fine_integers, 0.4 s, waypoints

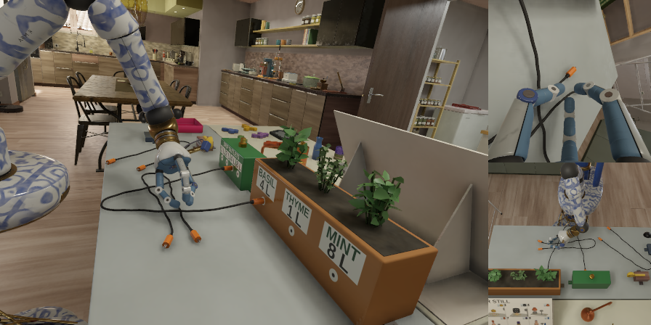R 515 -88 61, 25 -74 -62, -71 -58 40, 18, tips 0 -17 146, 15 8 146, -15 8 147. Base. Camera 487 -693 376, 24 91 -33, 97 -22 11
51489,-8820,6075,21997,-8170,7172,1824,0,-1719,14642,1478,832,14635,-1504,837,14654,0,0,0

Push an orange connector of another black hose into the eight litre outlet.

52342,-10343,5443,21950,-8287,7125,1827,0,-1764,14712,1447,815,14703,-1493,839,14658,-8,-4,-2
